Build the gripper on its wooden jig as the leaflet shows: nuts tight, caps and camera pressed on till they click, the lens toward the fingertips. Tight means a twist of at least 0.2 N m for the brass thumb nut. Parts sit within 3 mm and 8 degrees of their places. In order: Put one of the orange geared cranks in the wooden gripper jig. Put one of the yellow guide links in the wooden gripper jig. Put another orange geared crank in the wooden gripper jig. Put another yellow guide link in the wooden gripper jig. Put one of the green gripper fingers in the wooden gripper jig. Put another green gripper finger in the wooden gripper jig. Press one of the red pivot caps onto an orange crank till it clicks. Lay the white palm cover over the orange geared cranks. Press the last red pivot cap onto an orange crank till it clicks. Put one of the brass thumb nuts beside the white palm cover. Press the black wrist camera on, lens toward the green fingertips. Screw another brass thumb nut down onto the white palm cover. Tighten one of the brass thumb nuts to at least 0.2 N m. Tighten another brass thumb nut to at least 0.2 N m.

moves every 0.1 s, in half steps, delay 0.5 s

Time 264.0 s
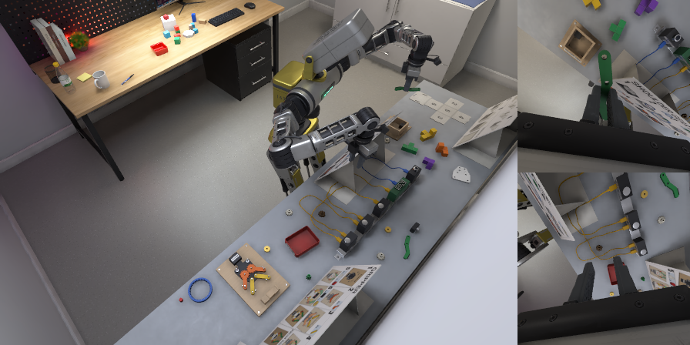C551 R576744455500600500555500417030e508709438 L651744561500600500467500406012e647714629

B501500516
B501500517
B501500517
B501500517
B501500517
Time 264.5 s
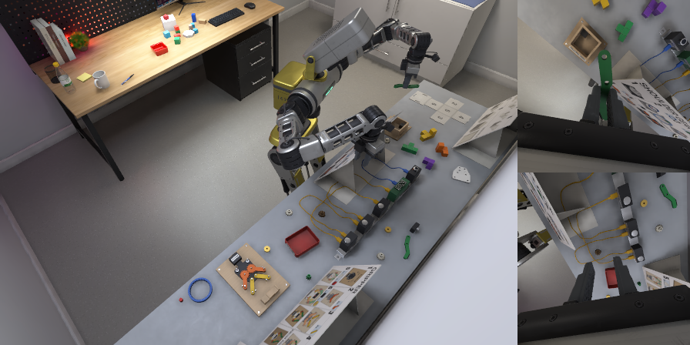C551 R581744457500600500559500419030e515709437 L651744566500600500472500404012e643714634

B501500518
B501500518
B501500518
B500500517
B500500516
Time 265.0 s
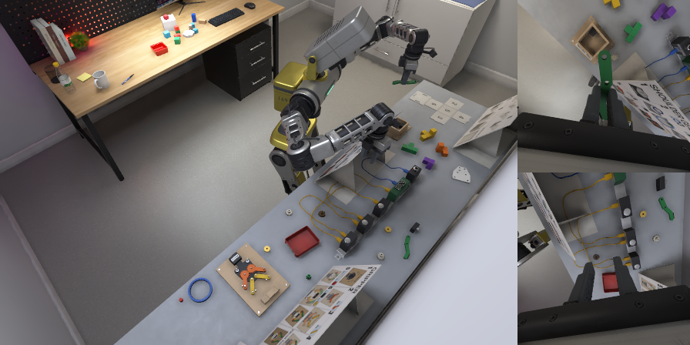C551 R589744460500600500565500424030e523709435 L651744574500600500479500402012e639714640

B501500516
B501500516
B501500515
B501500513
B501500512
